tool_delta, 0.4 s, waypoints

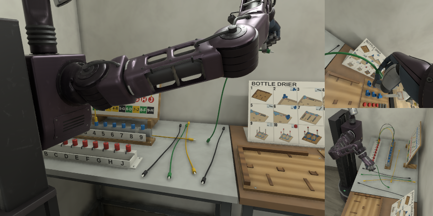R 343 18 717, 26 97 -1, 53 -13 84, 2, tips 15 28 90, 15 48 92, 6 38 52, -9 36 47, -18 35 43. Base. Camera 420, 0 27 96, 100 1 0

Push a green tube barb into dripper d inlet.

R500499499500499499498t502513494i503487492m500499501r500500500l500500500 B500500500
